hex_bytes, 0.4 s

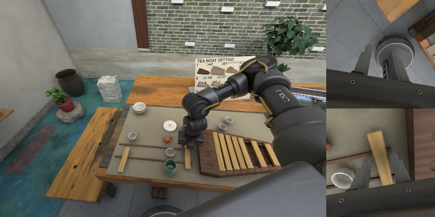R 123 615 309, 0 100 0, 100 0 -9, 38. L -519 400 115, 0 100 0, 84 0 54, 32. Base. Head -19 46. Camera 660, 0 72 69, 100 0 0

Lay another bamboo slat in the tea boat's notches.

7FA7FB84E800800800A7F800800800800800800B5E800800800800800
